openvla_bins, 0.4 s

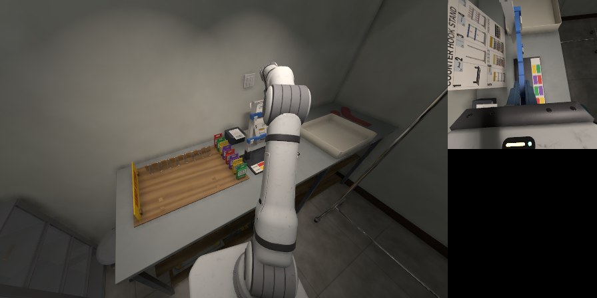R 297 -223 820, 44 50 75, 47 58 -66, 10. Base. Head -14 41. Camera 715, 0 -75 -66

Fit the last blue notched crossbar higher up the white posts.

128 133 132 128 128 128 0 128 128 128 128 128
